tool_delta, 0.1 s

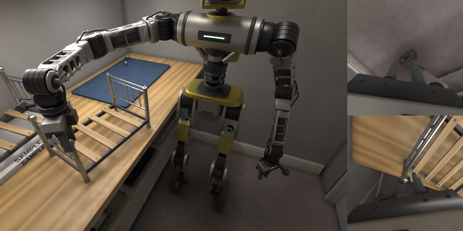R -313 434 419, 0 100 0, -20 0 98, 36. L 490 918 637, 0 100 0, -93 0 -37, 30. Base. Camera 1430, 0 62 79, 100 0 0

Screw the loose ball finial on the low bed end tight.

R500500500500500445500 B500500500
